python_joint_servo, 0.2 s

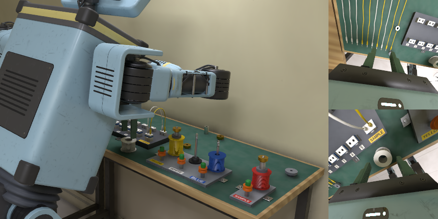R joints 109 8 -95 120 -101 89 -48, 304 26 73, 0 0 -100, -33 -94 0, 72. L joints 131 82 -100 132 94 -92 50, 360 365 160, -1 0 -100, 0 -100 0, 39. Torso joints 397. Base. Camera -641 -1011 605, 70 64 -30, 68 -73 3
right.servo_j([1.894, 0.142, -1.664, 2.098, -1.766, 1.550, -0.839])
right.gripper.move(0.072)
left.servo_j([2.291, 1.435, -1.750, 2.301, 1.635, -1.599, 0.865])
left.gripper.move(0.039)
torso.move(0.397)
base.move(0.000, 0.000, 0.000)

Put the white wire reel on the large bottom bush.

right.servo_j([1.890, 0.143, -1.667, 2.098, -1.773, 1.544, -0.841])
